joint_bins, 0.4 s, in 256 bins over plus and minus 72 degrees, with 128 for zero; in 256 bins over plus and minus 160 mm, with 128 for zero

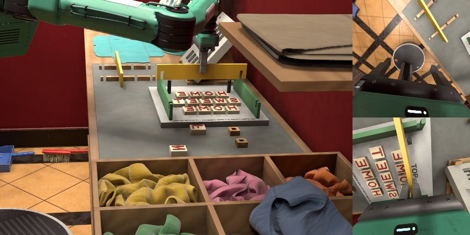R joints 77 54 -79 95 -97 91 -112, 616 -342 113, 0 0 -100, 48 88 0, 9. L joints 103 33 -79 132 110 -95 111, 359 83 284, 0 0 -100, 17 -99 0, 110. Torso joints 611. Base. Camera -551 -1678 636, 58 73 -37, 79 -61 4

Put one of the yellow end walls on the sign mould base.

128 126 128 127 127 128 129 0 128 128 128 128 128 128 128 255 128 128 128 128
